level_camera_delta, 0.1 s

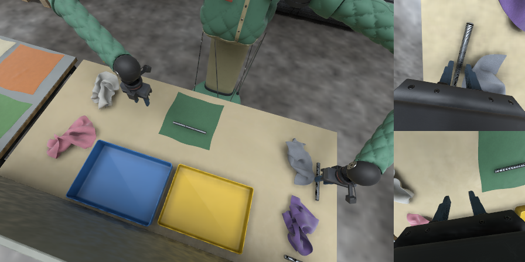R -223 702 444, 0 100 0, 95 0 -32, 44. L 595 812 113, 0 100 1, -95 -1 30, 28. Base. Camera 847, 3 92 40, 100 -4 0

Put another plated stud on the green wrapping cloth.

R500500500 L500521500500500500500 B500500500
